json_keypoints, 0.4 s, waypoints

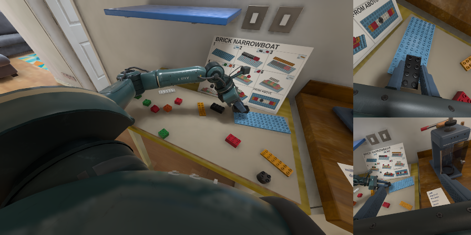R 346 -273 388, 87 33 -38, 34 -94 -5, 110. L 565 94 82, 39 -61 -69, -84 -55 1, 30. Base. Head 41 47. Camera 89 53 423, 51 45 -73, 66 -75 0
{"right": {"points": [242.2, -312.7, 432.8, 324.4, -212.1, 390.9, 367.9, -334.4, 384.5]}, "left": {"points": [518.4, 167.5, 164.5, 544.5, 80.6, 82.0, 586.2, 108.1, 81.5]}, "base": [0.0, 0.0, 0.000], "head": [0.719, 0.818]}

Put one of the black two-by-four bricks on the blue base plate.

{"right": {"points": [242.3, -313.2, 432.5, 324.5, -212.6, 390.8, 368.2, -334.8, 384.3]}, "left": {"points": [547.0, 140.8, 136.6, 576.0, 57.9, 54.2, 594.2, 66.8, 54.1]}, "base": [-0.1, 0.1, 0.000], "head": [0.716, 0.818]}
